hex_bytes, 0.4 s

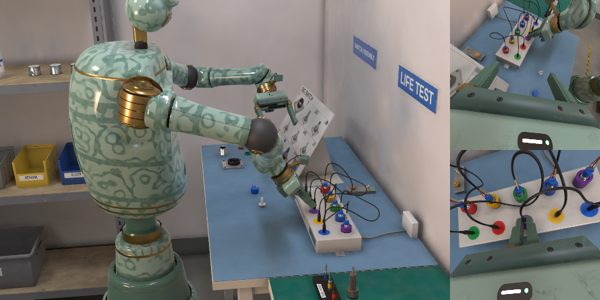R 233 823 1675, 65 76 4, 6 0 -100, 8. L 159 651 1953, 25 64 -73, -95 0 -32, 100. Base. Camera 898, -2 35 93, 100 4 0

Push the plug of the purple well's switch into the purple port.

7777F889B800800800FFA800800800800800800164800800800
